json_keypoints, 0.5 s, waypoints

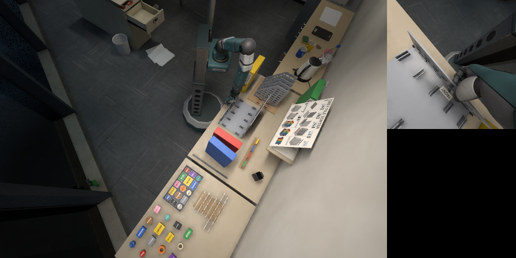R 226 -306 882, 54 -22 -81, -74 33 -59, 0, tips 20 62 114, 23 75 100, 4 76 106. Base. Camera -101 -1117 2286, -1 37 -93, 100 9 3
{"arm": {"points": [160.4, -278.8, 979.5, 233.1, -308.9, 888.4, 218.3, -302.4, 876.6], "thumb": [20.4, 61.5, 113.7], "index": [22.7, 74.6, 100.1], "middle": [4.4, 76.0, 106.4]}, "base": [0.0, 0.0, 0.000]}

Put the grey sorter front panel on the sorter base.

{"arm": {"points": [157.9, -283.1, 975.7, 230.1, -314.3, 884.6, 215.4, -307.5, 872.8], "thumb": [22.3, 69.2, 107.8], "index": [22.6, 72.9, 100.3], "middle": [4.5, 75.4, 106.4]}}
